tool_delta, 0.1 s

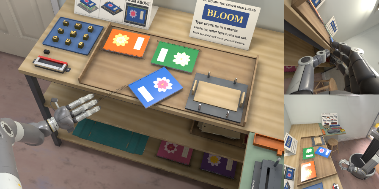R -229 1286 893, 85 -5 53, 24 -85 -47, 9, tips 0 -17 176, 30 8 177, 0 16 179, -30 7 177. Base. Camera 1303, -1 81 59, 100 1 0

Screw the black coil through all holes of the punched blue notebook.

R499502500501500545491t500504499i500500500m500496499r500501500 B500500500
